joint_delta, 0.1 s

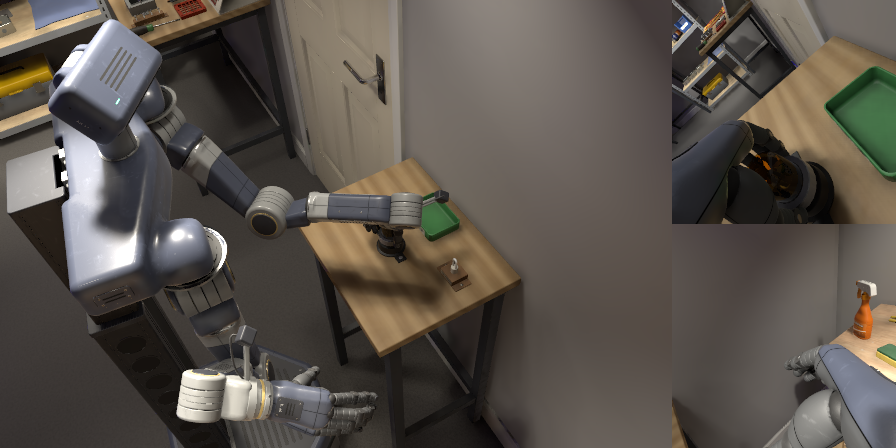R joints 84 13 21 135 71 -115 16, 245 -414 251, 66 33 -68, 56 -81 15, 96, tips 15 -12 123, 21 106 124, 4 106 125, -13 107 122, -28 104 102. L joints -43 55 16 41 -45 -115 118, 510 -1 50, 0 0 -100, 6 -100 0, 51, tips 15 -14 125, 21 -80 126, 4 -79 125, -13 -73 122, -28 -76 110. Torso joints 630. Base. Camera 171 -856 1197, 15 63 -76, 93 -35 -10

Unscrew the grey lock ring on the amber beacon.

R500500500500501500500500 L497492494519498501484503t500502500i500497500m500498500r500497500l500497500 B500500500
